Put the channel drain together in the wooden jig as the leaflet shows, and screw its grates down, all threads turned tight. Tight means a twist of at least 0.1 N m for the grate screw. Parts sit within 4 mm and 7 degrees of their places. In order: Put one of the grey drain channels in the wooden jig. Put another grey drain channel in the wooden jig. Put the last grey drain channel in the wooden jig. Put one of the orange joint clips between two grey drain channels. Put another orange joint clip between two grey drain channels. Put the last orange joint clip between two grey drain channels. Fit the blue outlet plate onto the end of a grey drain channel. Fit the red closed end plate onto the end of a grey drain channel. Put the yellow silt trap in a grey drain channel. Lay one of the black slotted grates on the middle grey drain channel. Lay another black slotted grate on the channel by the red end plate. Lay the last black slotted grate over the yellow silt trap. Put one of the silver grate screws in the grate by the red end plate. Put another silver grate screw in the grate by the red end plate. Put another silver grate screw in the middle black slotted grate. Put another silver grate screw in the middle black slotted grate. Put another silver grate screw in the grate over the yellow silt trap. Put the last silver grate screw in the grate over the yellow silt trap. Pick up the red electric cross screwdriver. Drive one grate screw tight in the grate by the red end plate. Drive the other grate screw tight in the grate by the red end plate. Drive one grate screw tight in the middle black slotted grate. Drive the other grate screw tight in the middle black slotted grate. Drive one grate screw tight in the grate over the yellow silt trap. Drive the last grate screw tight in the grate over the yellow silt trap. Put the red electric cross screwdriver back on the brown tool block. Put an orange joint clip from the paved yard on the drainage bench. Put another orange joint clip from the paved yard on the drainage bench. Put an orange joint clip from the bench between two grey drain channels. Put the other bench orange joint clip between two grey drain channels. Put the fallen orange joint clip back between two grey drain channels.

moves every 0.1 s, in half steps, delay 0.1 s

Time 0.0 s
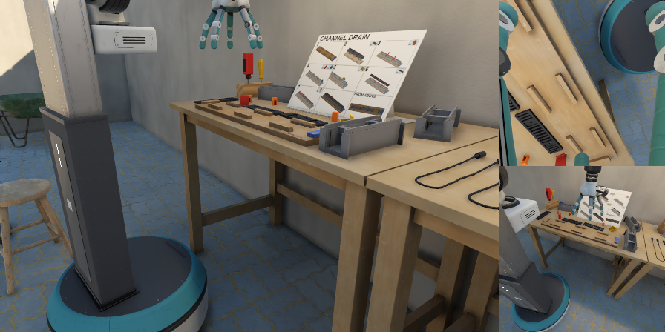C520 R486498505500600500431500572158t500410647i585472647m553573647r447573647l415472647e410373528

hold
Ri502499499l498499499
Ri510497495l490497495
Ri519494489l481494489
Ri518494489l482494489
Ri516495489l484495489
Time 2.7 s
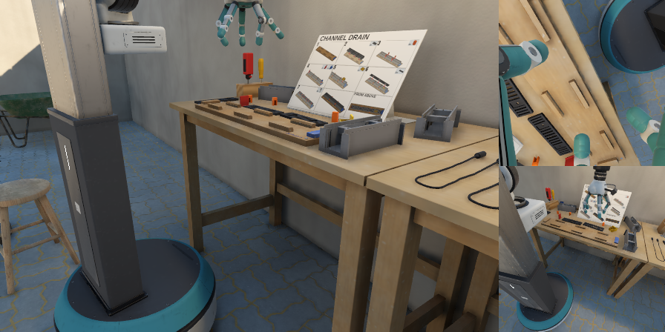C520 R501496498500600500431500572097t500440647i612464630m532544647r468544647l388464630e426373520

Ri503499497l497499497 B520442500
B521439500
Ri504498496l496498496 B522439500
B521440500
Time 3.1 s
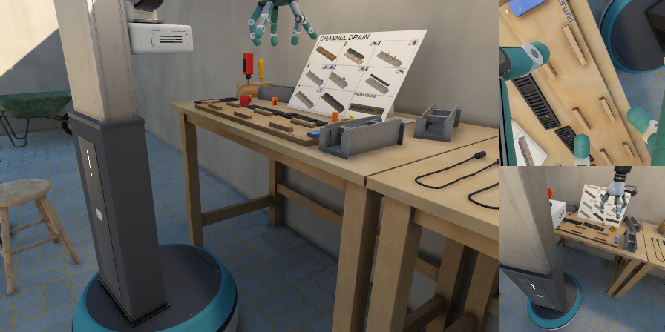C520 R526496486500600500431500572096t500444646i611464631m533545647r467545647l389464631e451372507

R498498500 B520442500
Ri501500499l499500499 B519447501
B517453501
B514461500
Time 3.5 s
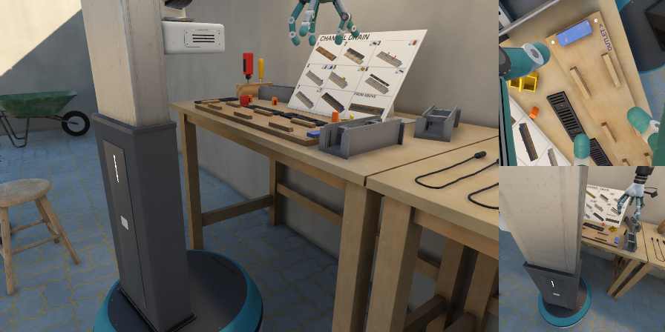C520 R550496474500600500431500572096t500444646i612463630m533545647r467545647l388463630e473372496

B510470500
B507480500
B504490500
hold
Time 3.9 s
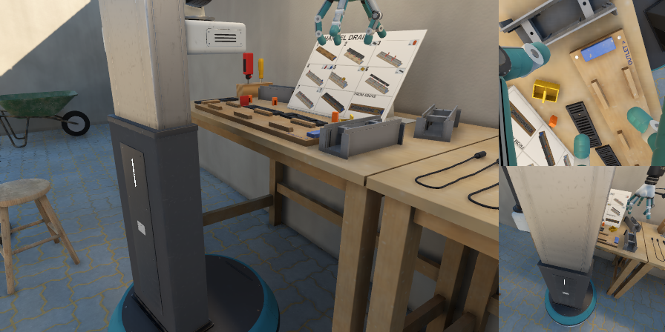C520 R561496468500600500431500572096t500444646i611464631m533545647r467545647l389464631e482372491

hold
hold
hold
hold
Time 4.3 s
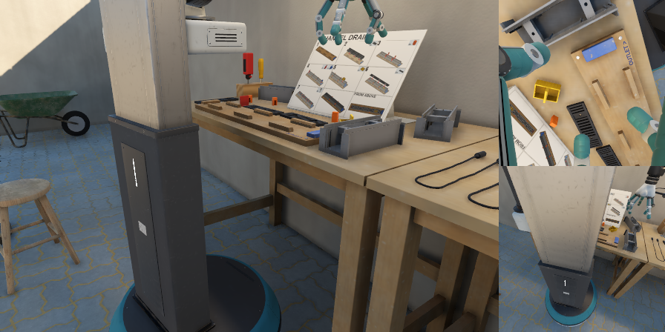C520 R560496468500600500431500572096t500444646i611464631m533545647r467545647l389464631e483372491

hold
hold
R499498504
R495500522500506500500
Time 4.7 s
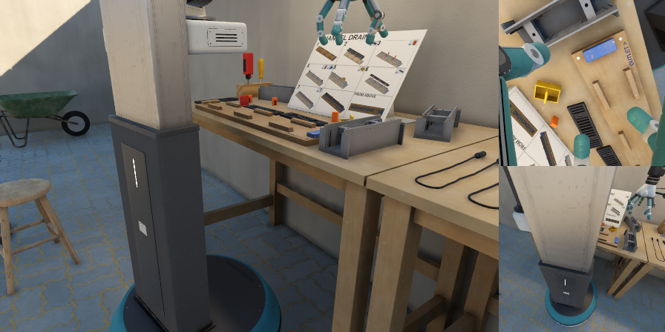C520 R561496468500600500431500572096t500444646i611464631m533545647r467545647l389464631e483372491

R492500543500514500500
R489502571500522500500
R485504595500528500500
R480506608500532500500l498499498
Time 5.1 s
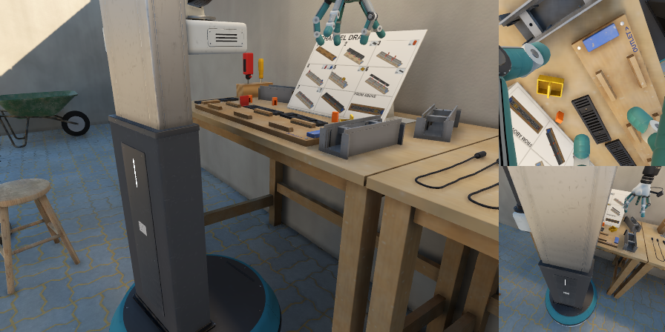C520 R559497480500600500441500581096t500444646i611464631m533545647r467545647l389464631e479372495

R477508613500534500500i502499498
R475510614502532500500
R473510614502532500500
R473512612502532500500
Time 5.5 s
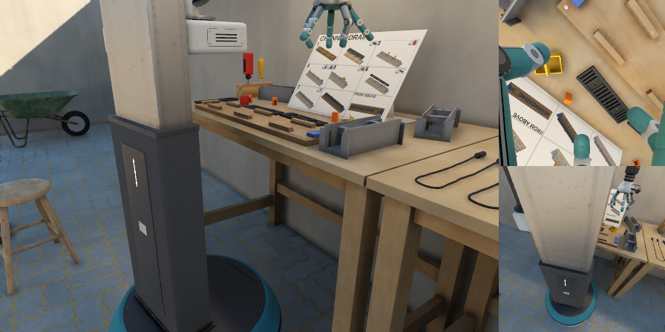C520 R555499505500600499463501593096t500444646i613463629m533545647r467545647l387463629e476371500

R473514612502530501500
R473514612502530501500
R475514614502530500500
R475514614502528500500
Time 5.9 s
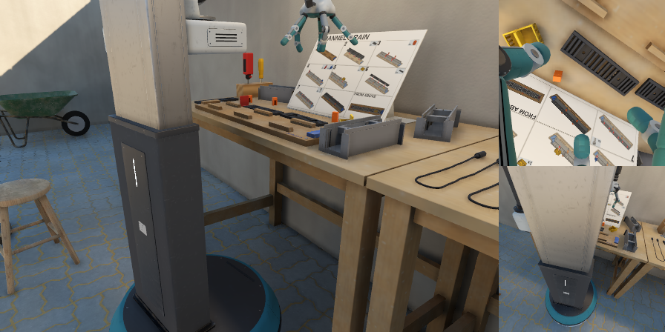C520 R549502531500600499486501599096t500444646i613463629m533545647r467545647l387463629e478372505

R477514613502528501500
R480514615502528501500
R482514614502530500500
R482514614502530500500
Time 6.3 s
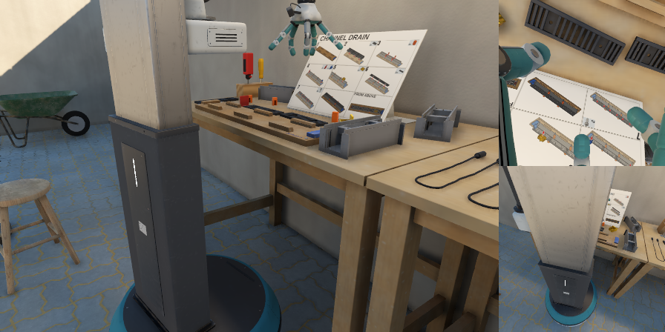C520 R544505556500600499508501600096t500444646i613463629m533545647r467545647l387463629e484374515

R479516613502530501500
R479516613502530501500
R479518613502530500500
R475520612502532500500
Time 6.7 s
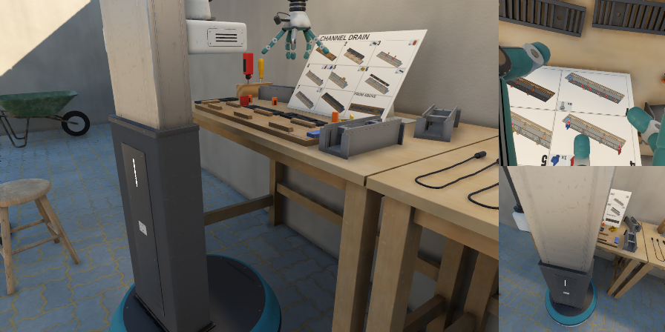C520 R540509582500600499531501595096t500444646i613463629m533545647r467545647l387463629e488380528

R472520610502532500500
R472522608502532500500
R472524608502530500500
R476526607502528501500
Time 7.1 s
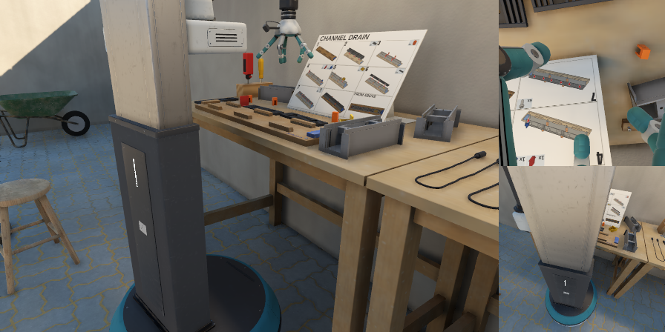C520 R534514607500600499553501585096t500444646i613463629m533545647r467545647l387463629e490388544

R478526609502528501500
R483528610502524500500
R488532608502518500500
R497534608502514500500
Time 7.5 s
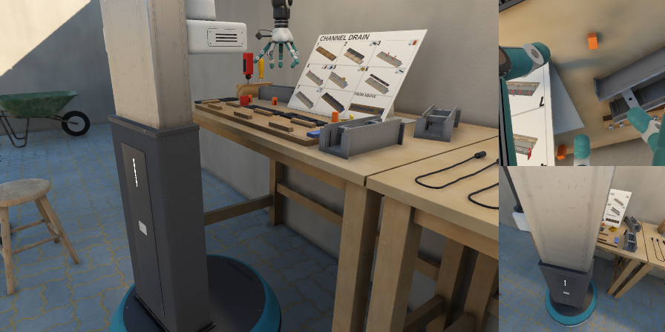C520 R530521632500600499569501573096t500444646i613463629m533545647r467545647l387463629e492402559

R504532606502510500500
R510530595
R515528583504498499500
R516522564504496499500
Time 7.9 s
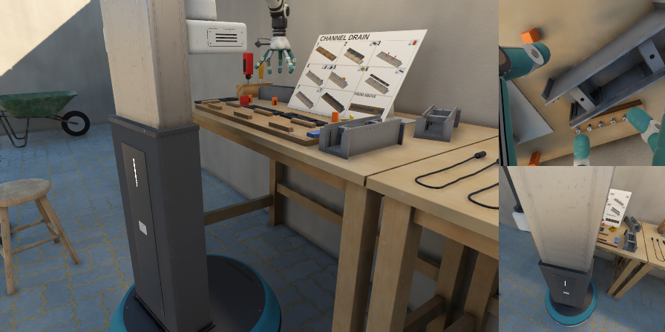C520 R531528655500600499573501569096t500444646i613463629m533545647r467545647l387463629e494424572

R515514544502496500500
R510506522
hold
hold
